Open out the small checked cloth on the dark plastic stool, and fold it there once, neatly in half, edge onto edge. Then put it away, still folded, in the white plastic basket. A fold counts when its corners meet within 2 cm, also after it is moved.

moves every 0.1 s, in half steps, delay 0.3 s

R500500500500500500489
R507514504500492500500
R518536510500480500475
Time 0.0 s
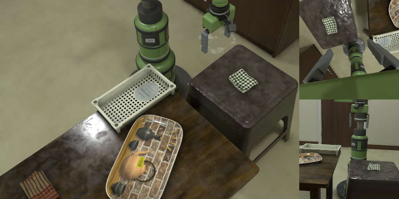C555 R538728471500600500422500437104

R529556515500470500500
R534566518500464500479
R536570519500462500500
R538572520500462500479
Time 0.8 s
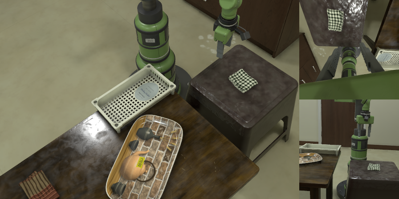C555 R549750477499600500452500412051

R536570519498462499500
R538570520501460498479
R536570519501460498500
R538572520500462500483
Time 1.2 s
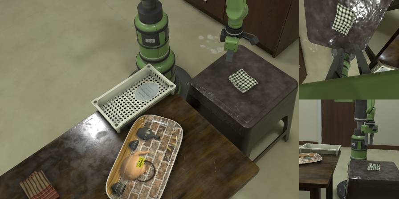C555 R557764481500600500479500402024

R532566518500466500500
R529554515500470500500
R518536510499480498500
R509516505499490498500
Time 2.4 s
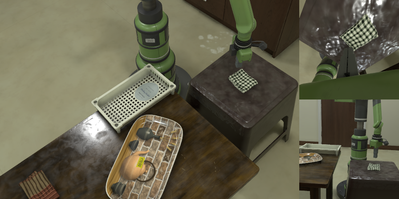C555 R567784486500600500515500401000

R514546481497500495500
R509526490497500497500
R503508497
hold
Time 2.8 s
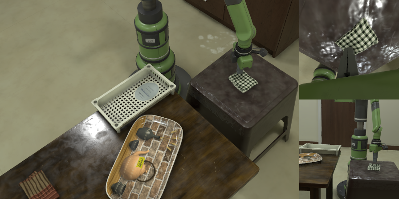C555 R570793482503600498516498401000

hold
R500502500
R500506500
R500510500
R499512502
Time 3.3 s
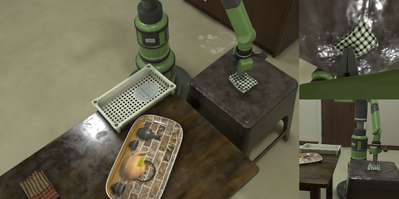C555 R570794482504600497515497401000

R500512500
R500512500
R500512500
R500512500
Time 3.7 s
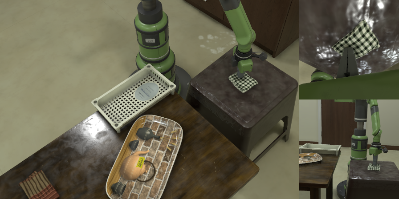C555 R570797482504600497515497401000

R500512500
R500500500
hold
hold
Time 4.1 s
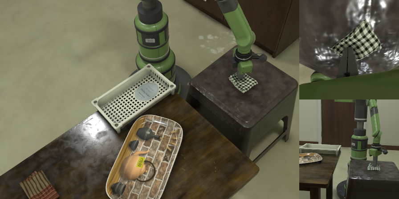C555 R570798482504600497515497401000

hold
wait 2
R501504504502516501500
R503504511503530503500
R501504517503536503500
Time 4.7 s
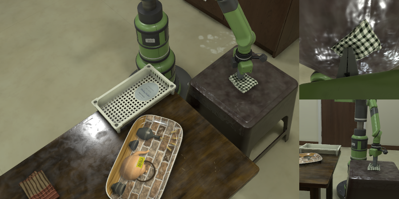C555 R570798482504600497515497401000

R501504519503538503500
R501502519503540503500
R501504519503540503500
R501504517502538501500
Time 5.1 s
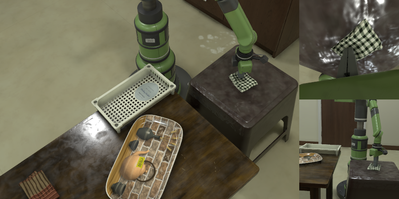C555 R571798484502600499496499400000

R503502518500538500500
R503502520500538500500
R503504520502538501500
R501504517502538501500
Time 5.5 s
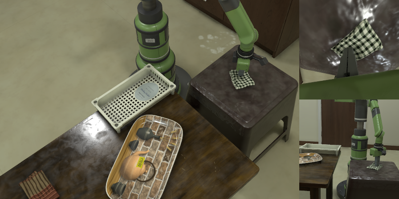C555 R571798487500600500469500405000

R503502518500538500500
R503502518500538500500
R503502518500538500500
R502504515500540500500
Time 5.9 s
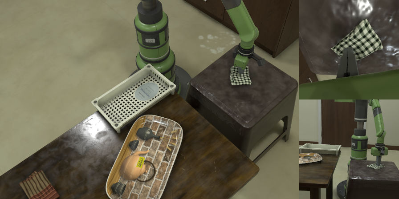C555 R572798490500600500445500416000

R502504515500540500500
R502502515500540500500
R500502515500538500500
R501502511502538501500
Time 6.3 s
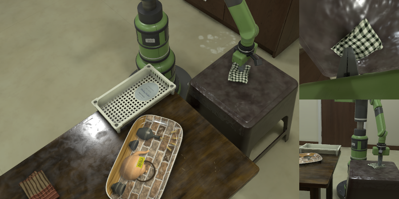C555 R573798493500600500425500434000

R500502506502538501500
R499504504500538500500
R499500502500534500510
R502486501500516500508
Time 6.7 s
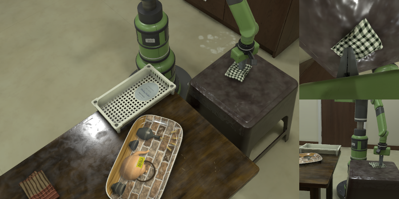C555 R574798495500600500410500457000

R506472500500496500516
R514472496500478500500
R516482494500468500519
R518488495500462500500
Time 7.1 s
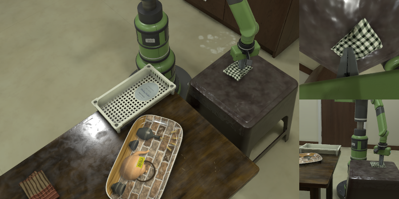C555 R574796496500600500404500472008

R518490495500462500514
R518490495500462500500
R516490496500464500500
R511494499500476500500
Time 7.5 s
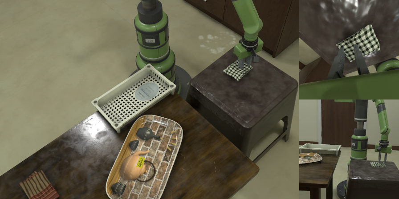C555 R577793495500600500413500451029

hold
hold
hold
R504510507502500492496
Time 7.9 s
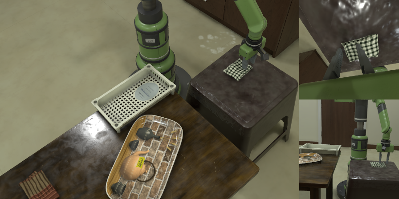C555 R580791494500600500425500434039

R508520517505498485500
R506526514504498487500
R503524505500498492493
R499516498501500496500
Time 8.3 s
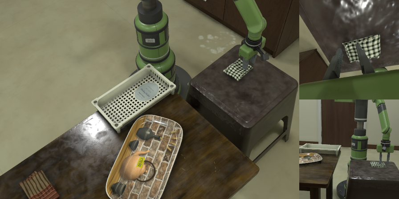C555 R581793496505600502425505434034

R495508494503500497492
R495504494503500497500
R493504494503500497490
R490504491502500499490
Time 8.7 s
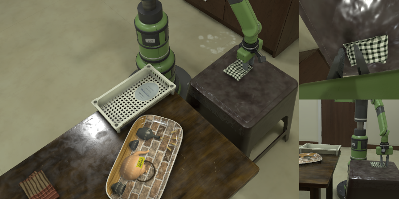C555 R580797496509600503426509433020

R488504490501500498494
hold
R497502497
hold
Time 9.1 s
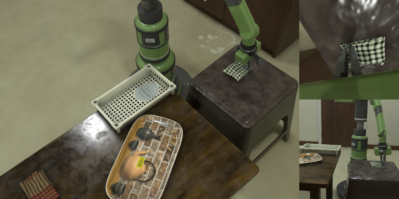C555 R579797494511599505426511434005

hold
hold
R491480495496500513500
R483456487491500522500
R471436473492500519500
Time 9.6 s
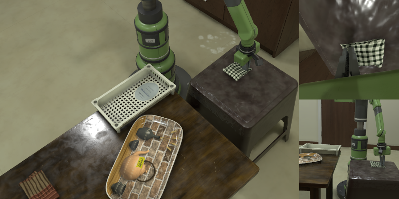C555 R578797494511599505426512434005

R456430460
R439444446
R430468440
R428498435
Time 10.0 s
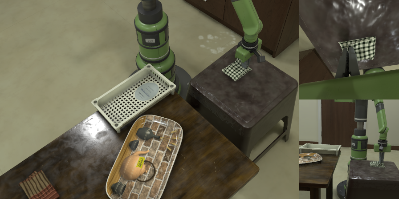C555 R574788490501600500425501433004

R429522435
R437540446
R449548456
R460548465
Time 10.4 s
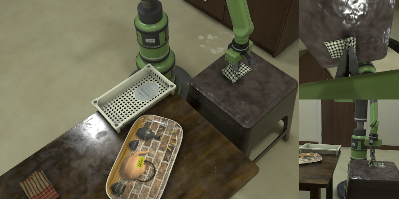C555 R560783477501600501425501433004

R470540474498500501518
R482516482
R492492491498500499531
R504464507
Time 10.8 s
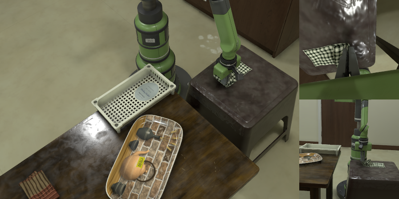C555 R550792469500600501425501433004

R514448529500500500517
R526456560
R531478584500500500504
R527494583
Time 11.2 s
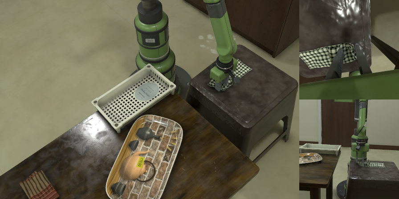C555 R549789469500600500425500433038

R519498562
R511500533
hold
hold
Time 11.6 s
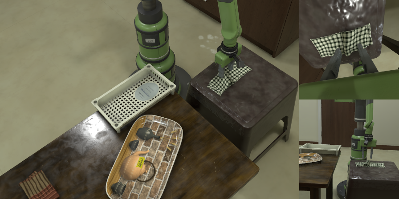C555 R554785484500600499425500433046

hold
R494520498
R488538497
R488548497
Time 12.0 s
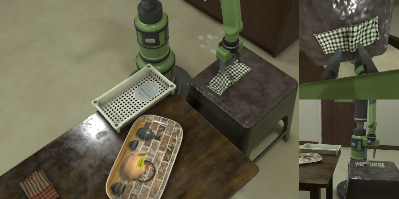C555 R555785486500600500425500433046

R495544496
R498538499
R501530496
R511518484
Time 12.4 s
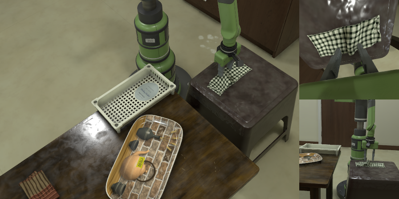C555 R553792486500600500425500433046

R522506469
R530506455500502500500
R532506447
R529504452497502497500
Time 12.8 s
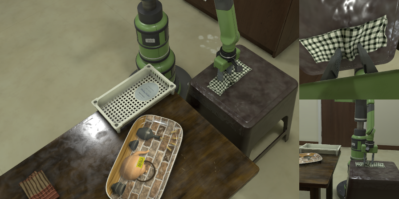C555 R555797484500600500425500433046

R523502465495500496497
R508496486497500497500
R495490503500500500490
R485488514502500501500
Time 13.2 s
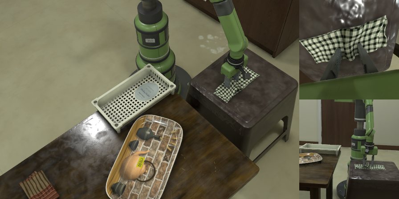C555 R561797474501600499424500435046

R484492520503500503500
R487498515
hold
hold
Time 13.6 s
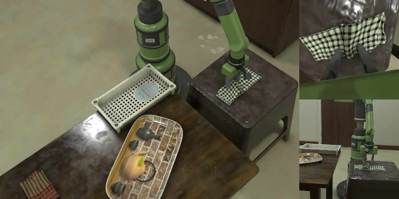C555 R560795475501600499425500434046

hold
hold
R500500500
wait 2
R498510508500500500497
R496518513500500500489
R497516512
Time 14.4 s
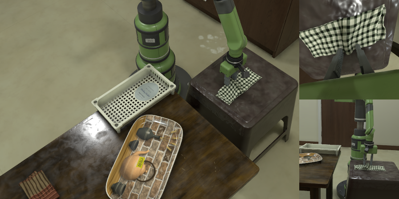C555 R559795476500600500424500434036

R499508504500500500484
R499506502
R500504500500500500491
R500504500500500500492
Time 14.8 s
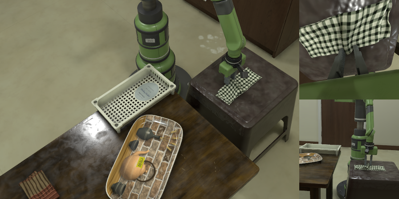C555 R558798478500600500424500434018

hold
R500502500500500500495
R500502500
hold
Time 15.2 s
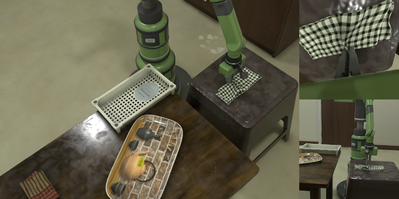C555 R558798478500600500424500434006

hold
R498480501
R497456503
R493432508
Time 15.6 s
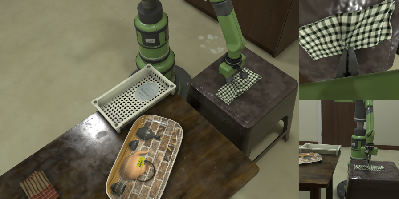C555 R558799478500600500424500434002

R484422518
R472422531
R462436545
R449470558
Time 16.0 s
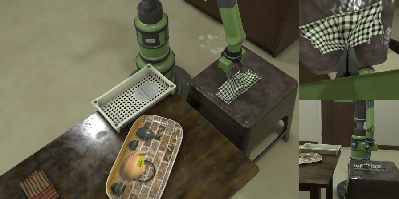C555 R556787480500600499424500434002

R444508563
R446536561
R455552553
R464560544
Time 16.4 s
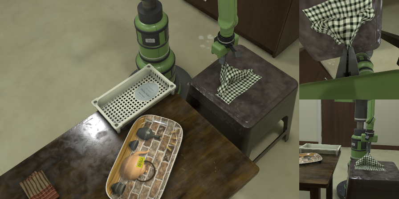C555 R547779491500600500424500435002

R471560533
R479554523
R485544516
R493524508
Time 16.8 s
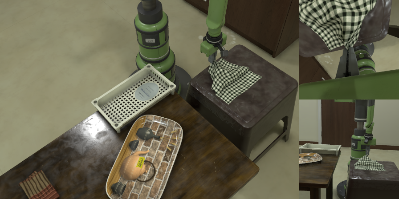C555 R539791500500600500424500434002

hold
R500500500
hold
hold
